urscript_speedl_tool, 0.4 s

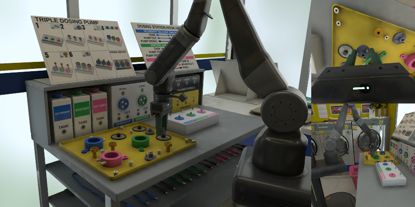R 29 352 989, 0 100 0, -42 0 -91, 42. Base. Camera 418, 0 24 97, 100 -1 0

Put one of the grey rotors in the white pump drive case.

speedl(in_tool([0.018, -0.232, -0.033, 0.01, 0.01, 0.29]), a=5)
rq_move(185)
set_base([0.000, 0.000, 0.000])
